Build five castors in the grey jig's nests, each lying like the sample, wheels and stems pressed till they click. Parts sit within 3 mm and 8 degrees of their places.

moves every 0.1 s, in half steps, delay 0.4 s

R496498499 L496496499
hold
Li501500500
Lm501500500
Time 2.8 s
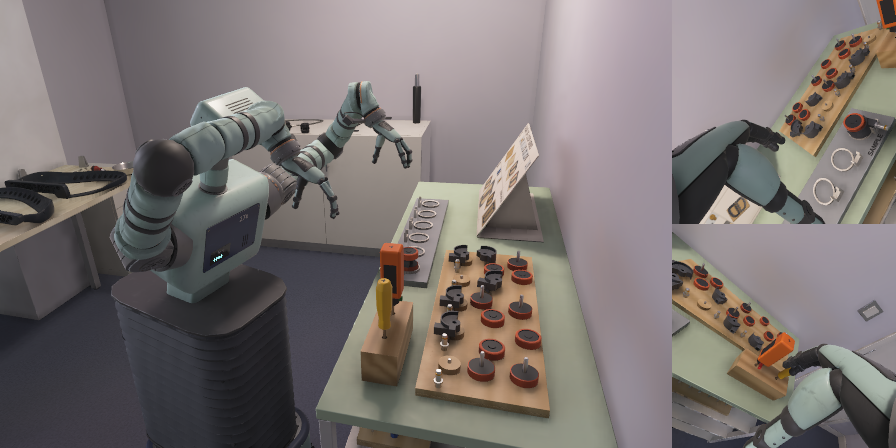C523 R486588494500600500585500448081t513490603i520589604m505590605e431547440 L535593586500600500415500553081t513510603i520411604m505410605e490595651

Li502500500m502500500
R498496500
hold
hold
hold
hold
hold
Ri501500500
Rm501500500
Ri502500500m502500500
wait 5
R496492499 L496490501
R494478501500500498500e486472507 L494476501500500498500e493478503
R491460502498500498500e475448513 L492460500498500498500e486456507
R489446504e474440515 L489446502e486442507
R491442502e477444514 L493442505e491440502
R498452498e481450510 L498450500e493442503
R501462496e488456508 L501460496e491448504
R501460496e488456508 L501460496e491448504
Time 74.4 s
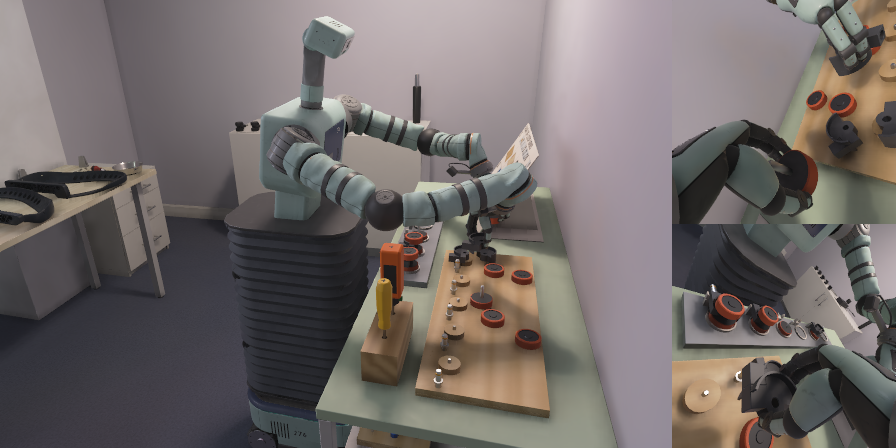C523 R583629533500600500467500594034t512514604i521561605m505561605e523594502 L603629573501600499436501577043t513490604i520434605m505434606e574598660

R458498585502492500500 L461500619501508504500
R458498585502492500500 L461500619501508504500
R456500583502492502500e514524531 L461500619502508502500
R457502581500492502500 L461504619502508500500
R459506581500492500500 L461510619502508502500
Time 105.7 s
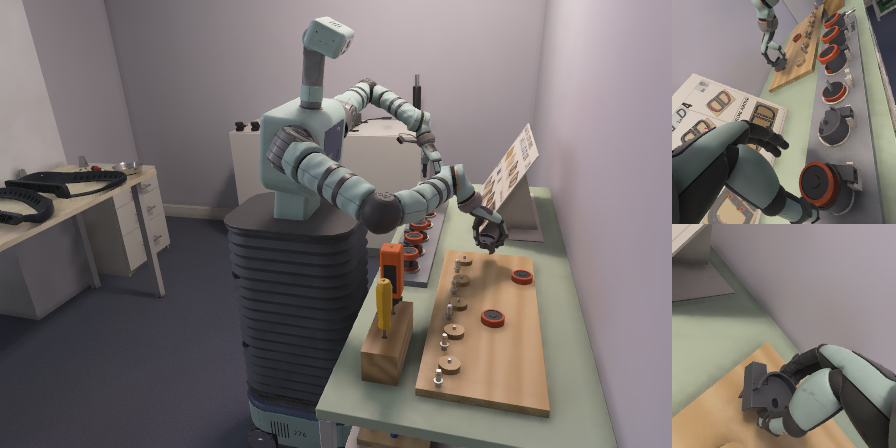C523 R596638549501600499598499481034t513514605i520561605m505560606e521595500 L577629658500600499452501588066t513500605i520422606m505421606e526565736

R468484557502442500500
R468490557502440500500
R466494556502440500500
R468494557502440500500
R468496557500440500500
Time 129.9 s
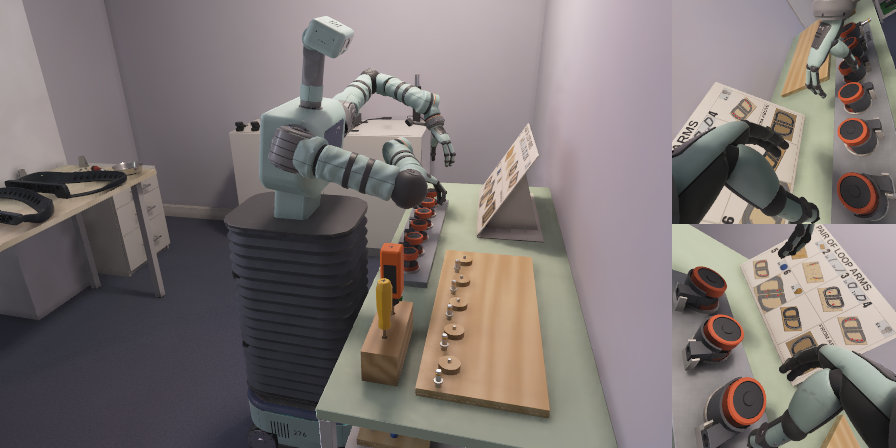C523 R567632607503600497597498523068t512499604i520579605m505579605e539593530 L584614657500600500452500588066t513500605i520422606m505421606e529556733

R558492408
R559498404
R559498404500500500500
R561496404502500500500
R560498406
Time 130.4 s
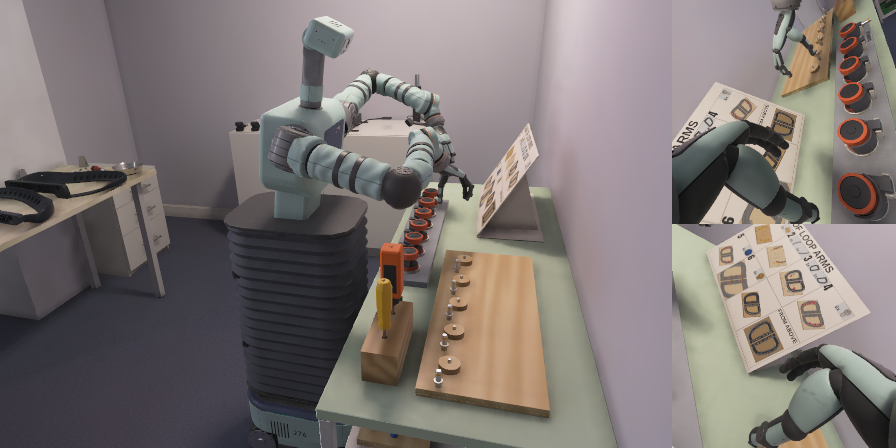C523 R582622584502600498597499523067t512500605i520579605m505579605e533585511 L584614657500600500452500588066t513500605i520422606m505421606e529556733

R556498409500500500500
R550498416
R537498438500500500500
R522496462
R510496482
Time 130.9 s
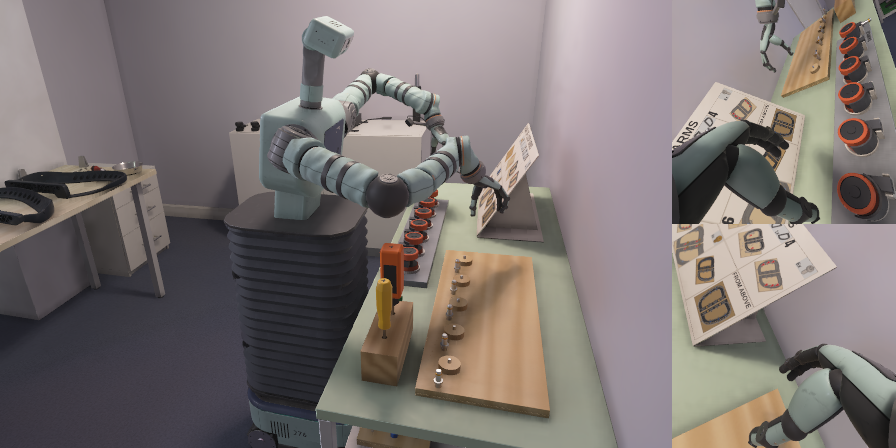C523 R599622558501600500597499523067t512500605i520579605m505579605e524585500 L584614657500600500452500588066t513500605i520422606m505421606e529556733

hold
hold
hold
hold
hold
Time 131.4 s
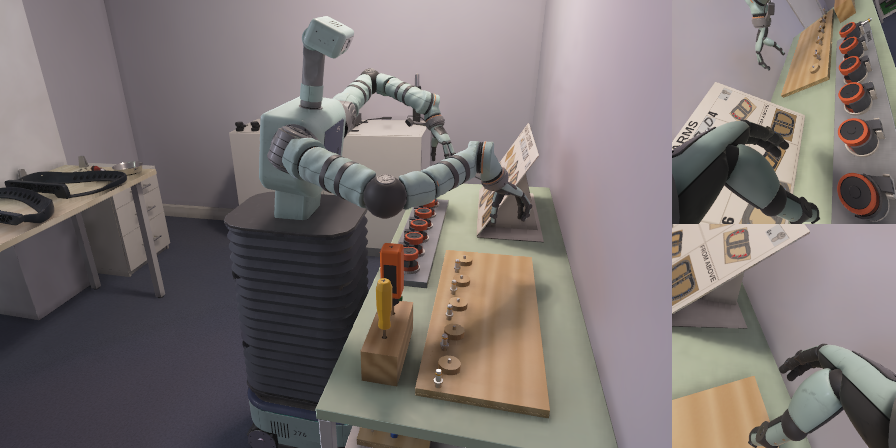C523 R606622546500600500597500523067t512500605i520579605m505579605e523585499 L584614657500600500452500588066t513500605i520422606m505421606e529556733

B499498500
B495490500
B491480500
B486470500
B481461499
B478453499
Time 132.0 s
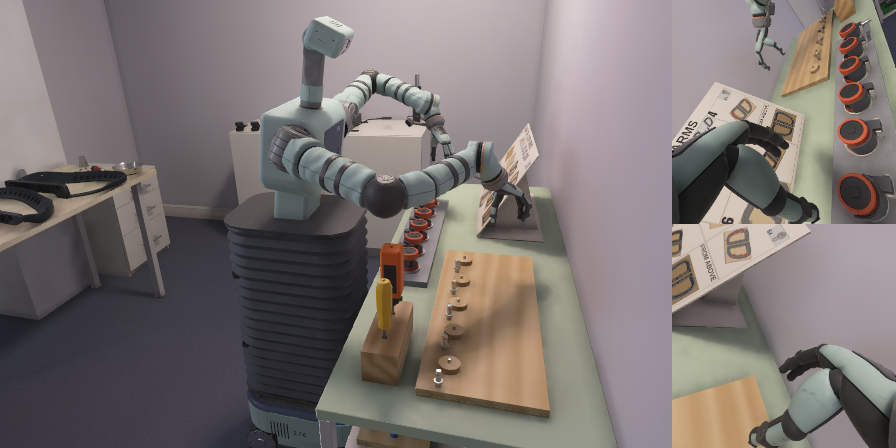C523 R606622546500600499597500523067t512500605i520579605m505579605e522585498 L584615657500600500452500588066t513500605i520422606m505421606e528556733

R495496497 B475448499
B473444500
B472442500
B473442499
B474444499
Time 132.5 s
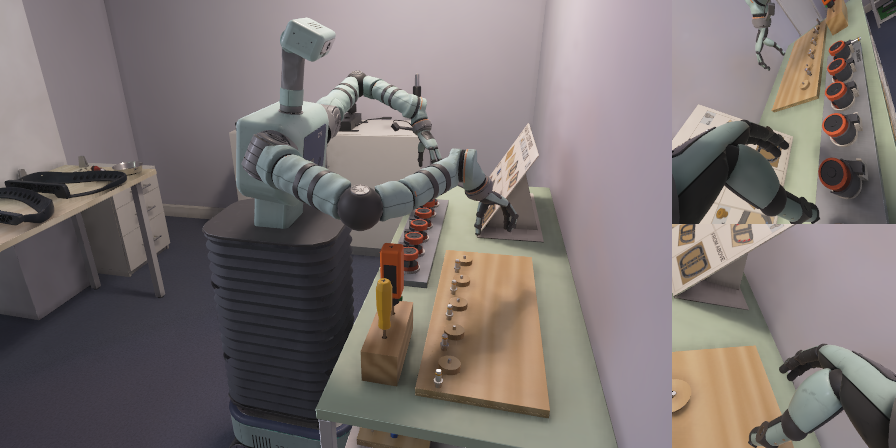C523 R590622528500600500597500523067t512500605i520579605m505579605e509585483 L568614639500600500453500588066t513500605i520422606m505421606e516555718

B475447499
B477453499
B481460500
B486469500
B490479500
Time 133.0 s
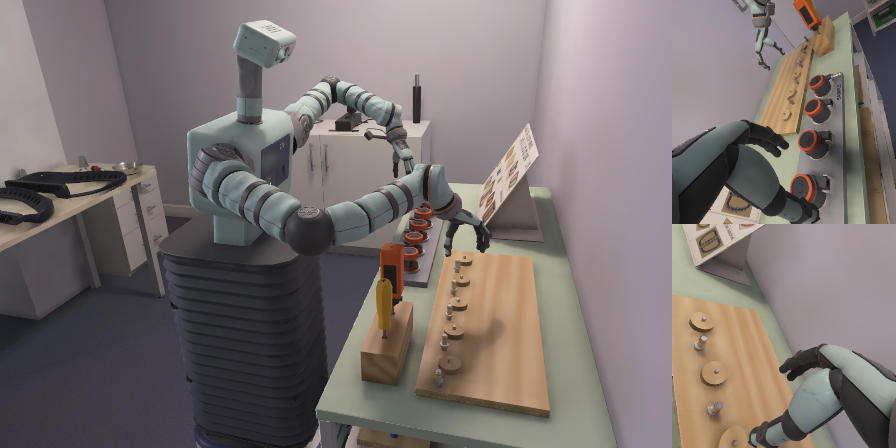C523 R567622502500600500597500523067t512500605i520579605m505579605e486585458 L545614613500600500453500588066t513500605i520422606m505421606e493556692

B495490500
hold
hold
hold
hold
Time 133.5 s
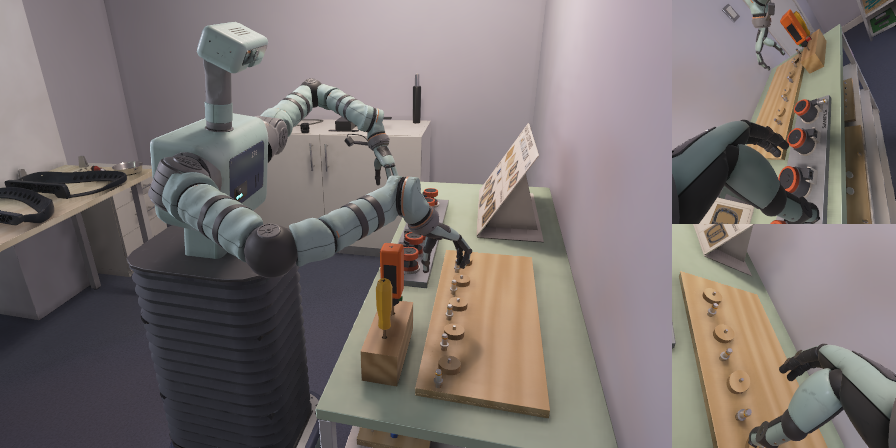C523 R554622487501600500597499523067t512500605i520579605m505579605e471585441 L532614598500600500453500588066t513500605i520422606m505421606e478556676

hold
hold
hold
hold
R495486487500494500500t500503500i500497500m500496500 L500500498
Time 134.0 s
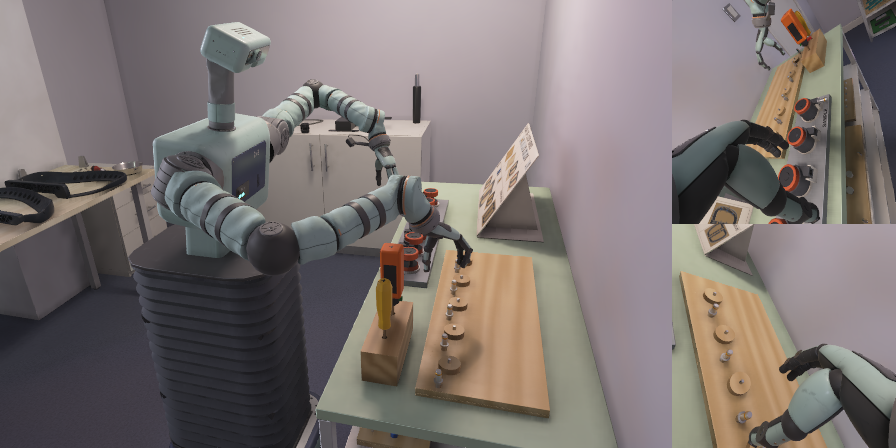C523 R554622488500600500597500523067t512500605i520579605m505579605e470585441 L532614599500600500453500588066t513500605i520422606m505421606e477556675

R490474467500488500500t500509500i500491500m500491500 L502504492502502500500e520512494
R486460440500478500500t500512500i500488500m500488500 L506510481504506501500e533558499
R481456416500468500500t500511500i500489500m500488500 L512518470506510501500
R478470401500460500500t500510500m500490500 L523526460506512501500
R475492393500456500500t500503500i500495500m500495500 L529532451508512502500
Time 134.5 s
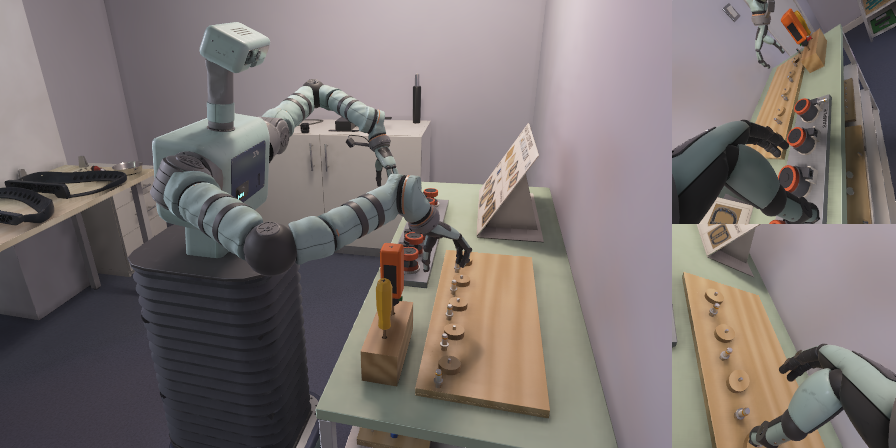C523 R554620486500600500597500526063t513501605i520577605m505577605e470584440 L533615598500600500453500588066t513500605i520422606m505421606e478556675

R475510386500454502500t500503500i500496500m500497500 L530534445508514502500
R476524389500454502500t500499500i500499500m501500500 L530534445508514502500
R477546403500460500500t500505499i499497499m500497499 L527534446510514502500
R479566416500466500500t500502500i500499500m500499500 L527534450508514502500
R482580429498470500500t500505500i500497500m500498500 L523528458506512501500
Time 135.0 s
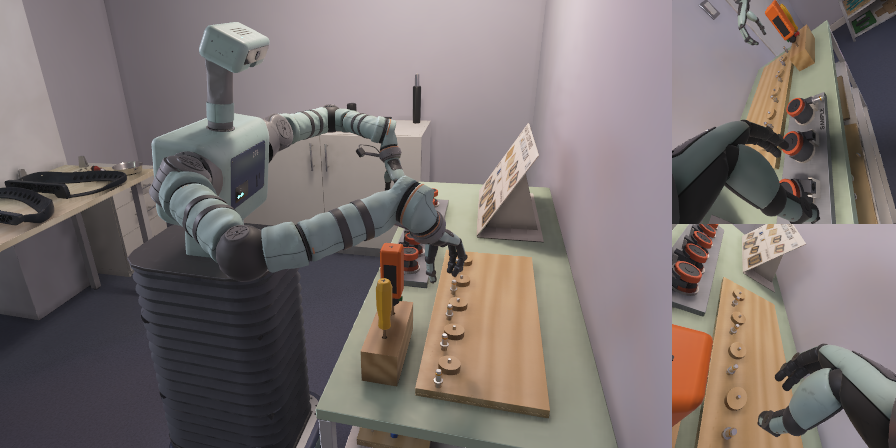C523 R548614461500600500582500557036t513515605i520563605m505562605e460582432 L539623588498600506462494592066t513500605i520422606m505421606e491576671

R485584444498474500500t501511498i500494499m500495499 L519522467506508501500
R488564461498482500500t500499500i500501500m500501500 L513514478504506501500
R493540476498490502500t500497500i500502500 L507506487
R496516491m500503501
R496500501498498500500
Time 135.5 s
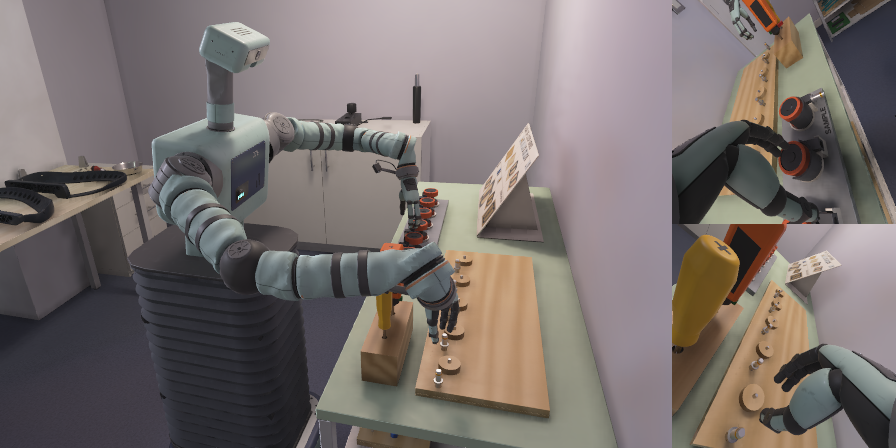C523 R543631436500600501559499581029t513519604i520560605m505560605e460589433 L546632575496599514475486596066t513500605i520422606m505421606e506590655

R496496501
L498498500
hold
hold
hold
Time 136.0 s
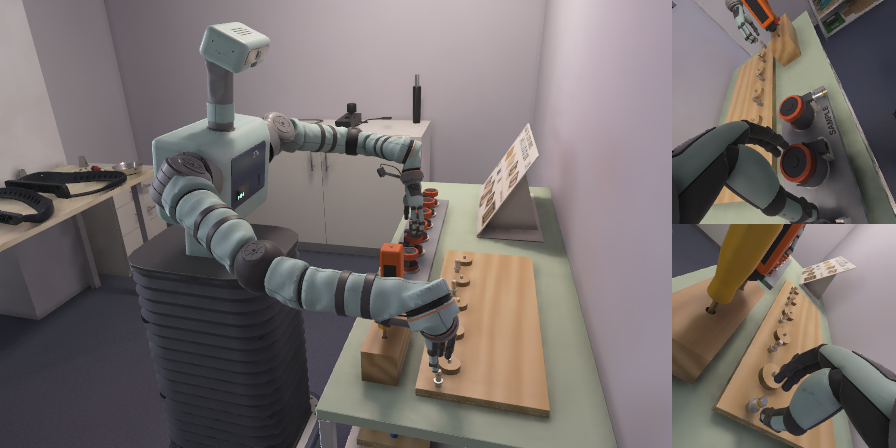C523 R542639432500600500552500585030t513518604i520561605m505561605e465591438 L548634572496599515477484596066t513500605i520422606m505421606e509592651

R495496503
L500496500
R495494503
hold
hold
hold
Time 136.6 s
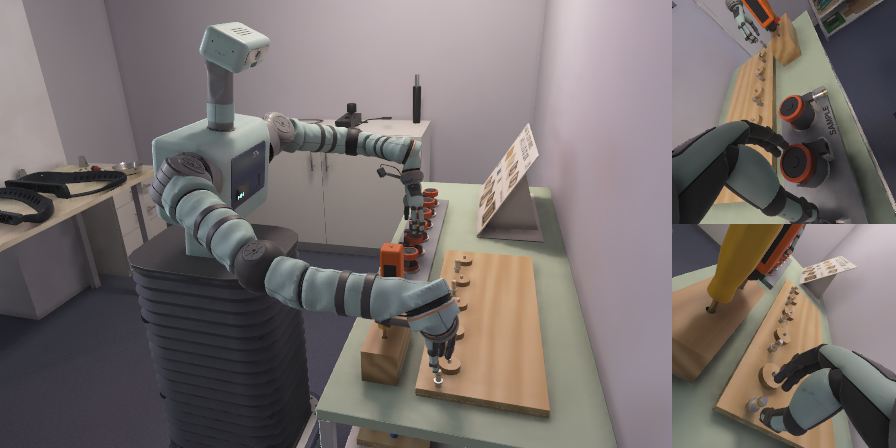C523 R542639432500600500552500585030t513518604i520561605m505561605e465591438 L548634572496599515477484596066t513500605i520422606m505421606e509592651

R498514502t500505500i500496500m500495500 L498498502
R498532502
R496534501i500496500m500495500
R495526503t500503500i500496500m500495500
R496518501t500503500i500496500m500495500
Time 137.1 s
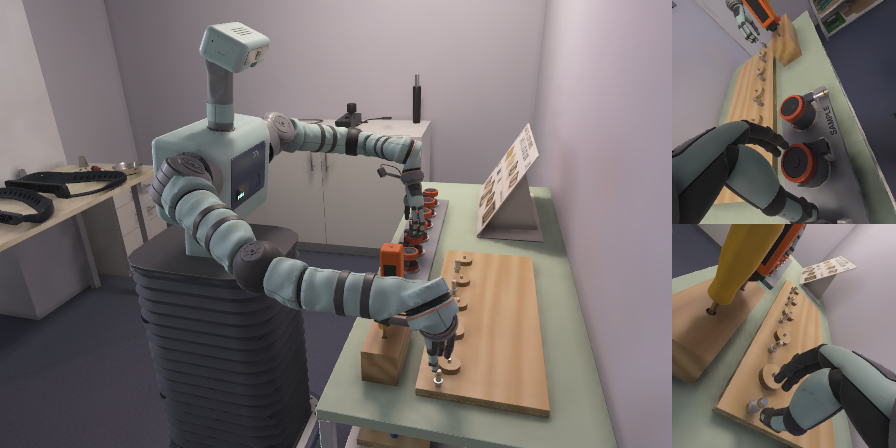C523 R542640432500600500552500585030t513518604i520560605m505561605e465591437 L548634572496599515477484596066t513500605i520422606m505421606e509592651

R498512502t500503500i500496500m500495500
Rt500503500i500496500m500495500
Rt500504500i500496500m500495500
Ri500496500m500495500
Rt500504500i500495500m500495500
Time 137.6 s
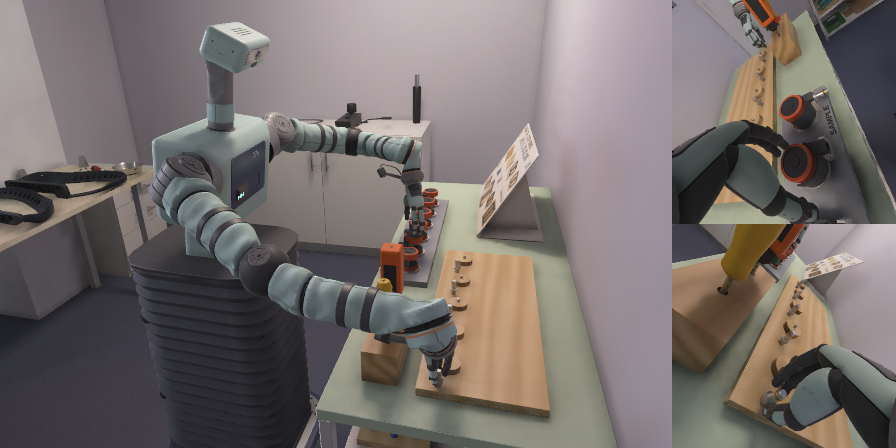C523 R542648432500600500552500585016t513524604i520554605m505552605e466594440 L548634572496599515477484596066t513500605i520422606m505421606e509592651

Rt500499500i500495500m500500499 Lt500498500i500502500m500502500
Ri500495500m500500499 Lt500493500i500508500m500508500
Ri500495500 Lt500489500i500511500m500512500
Rt500506499i499499499m500496499 Lt500489500i500511500m500512500
Rt500508498i499498498 Lt500490500i500510500m500511500
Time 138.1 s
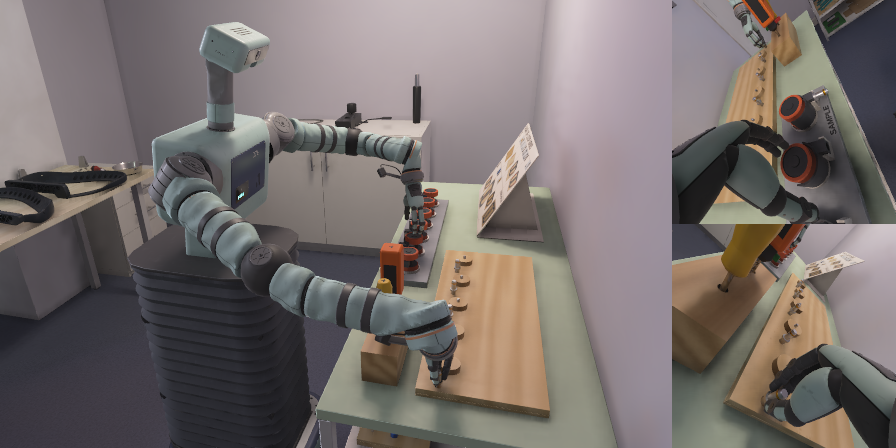C523 R542648432500600500552500585007t513528605i520547605m505547606e467595441 L548634572496599515477484596066t513500605i520422606m505421606e509592651

Rm500496499 Lt500491500i500505500m500506500
Rm499495498 Lt500497500i500504500m501504500
Rt500507498i499497499m499494497 Lt500497500
Lt500498499i499503499m500503499
Lt500498500i500501500m500500499
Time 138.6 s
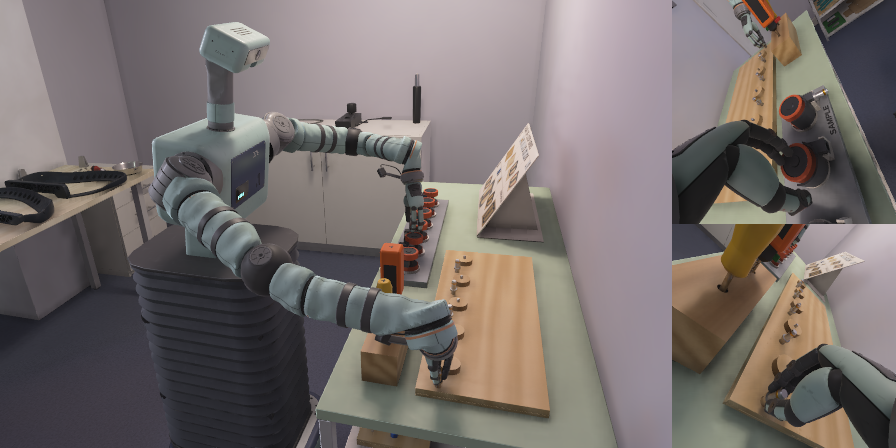C523 R542648432500600500552500585006t513528604i520546605m506547606e467594441 L548634572496599515477484596038t513487605i520436606m505437606e509592651

Rt501507498m500493497
R496492501 Lm500499500
R496482501
R495460503
R495436505498500498500
R494414521497498495500
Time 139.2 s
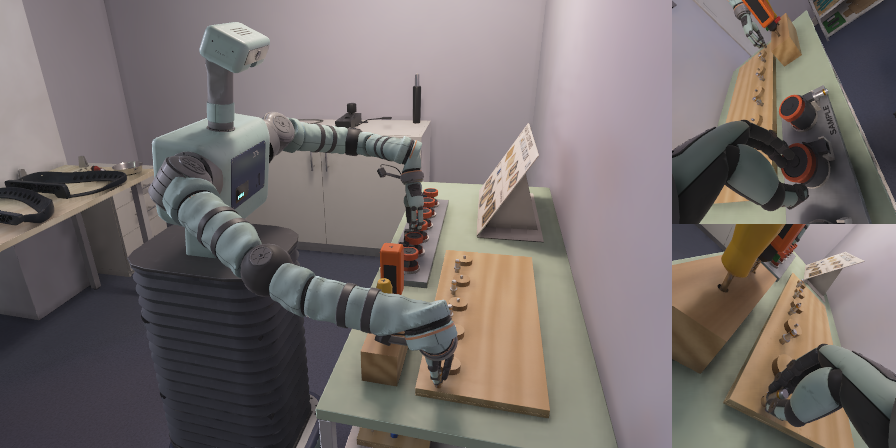C523 R542648432500600500552500585005t513529604i520546605m505547606e467595441 L548634572496599515477484596030t513482605i520439605m505439605e509592651

R491402541497494493500t500508498i499496499 L498496500500502500500
R487402565497490487500t500509498e468472467
R485406583495486483500t500510497i499495498e469476471
R483410590495486483500 L498498502
R485408593495486483500t500510497i499494498m500494498
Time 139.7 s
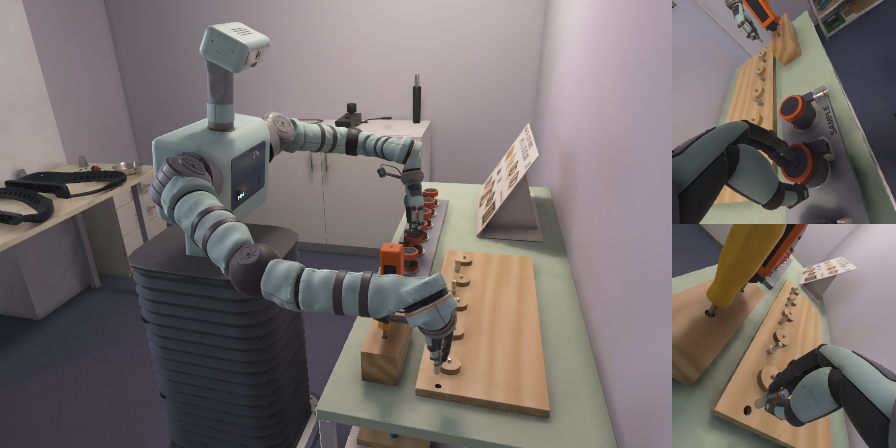C523 R542636434502600499552500585004t513529604i520546605m505544605e462591435 L548634572496599515477484596030t513482605i520439606m505439605e509592651

R485408593493484482500
R484412595493484482500
R485424599492484480500
R484440607488482477500
R482464615485480472500
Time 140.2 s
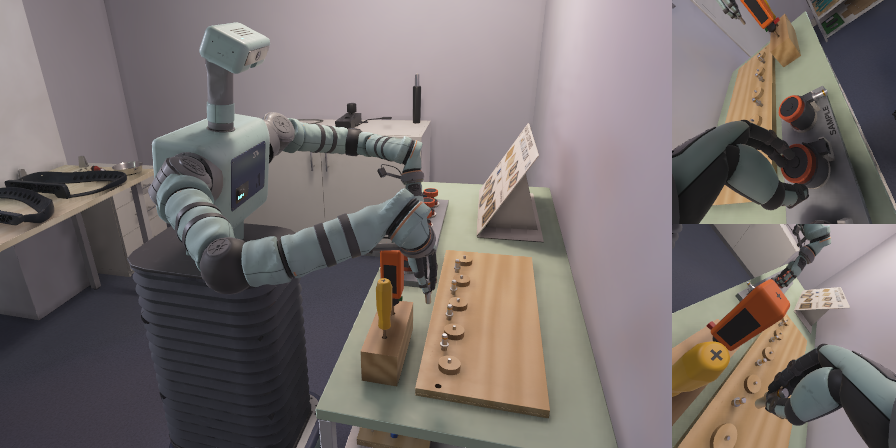C523 R539610455517598494542499591003t513530604i520545605m505544605e454584428 L548634572496599515477484596030t513482605i520439606m505439605e509593651

R481486623483478472500
R478496626481476472500
R478498626480478469500
R478502624477480471500
R478510624477480473500e564510566
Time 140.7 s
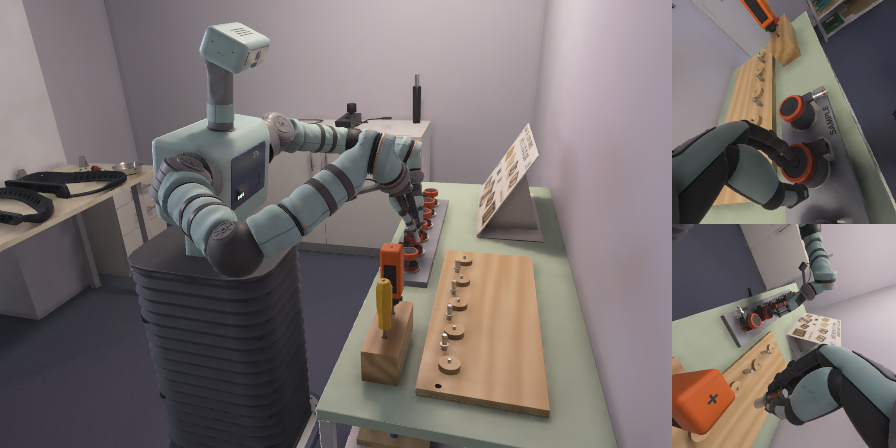C523 R536593483538591487527503596003t513529604i521545605m506544605e458579430 L548634572496599515477484596030t513482605i520439606m505439605e509593651

R478528616479482475500e560524574
R478548608480486477500
R479564602480488479500
R477572599481488482500
R478576597483490482500t501511496i498496498m499494496
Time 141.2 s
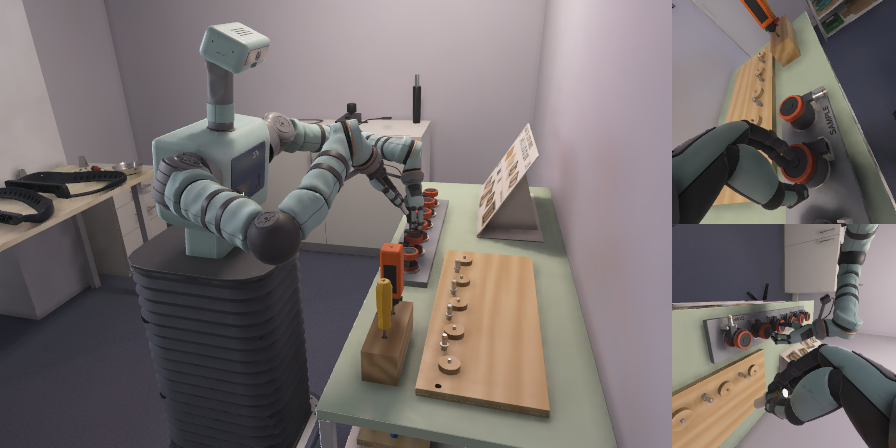C523 R532594517564574479510519598003t513529604i521545605m506544605e473580443 L548634572496599515477484596030t513482605i520439606m505439605e509592650

R478576597481490482500
R478576597479490481500 L496496497
R478578594479492481500
R482576576475492481500
R486574556468490475500
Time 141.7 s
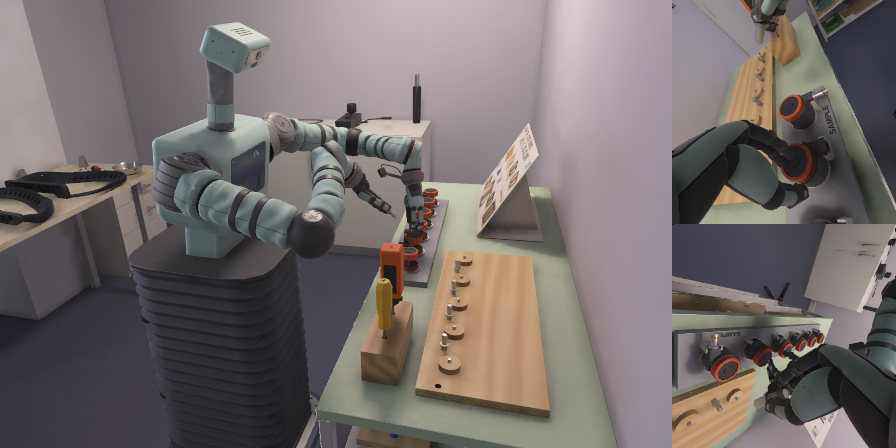C523 R527612546579556475504536593003t513529604i520545605m506544605e486590466 L548634572496599515477484596030t513482605i520439606m505439605e509593651

R492574529461492469500
R498570508456492466500
R505562497461494471500e482530537
R509552494470498477500e477538524
R508536493482500488500e481530512
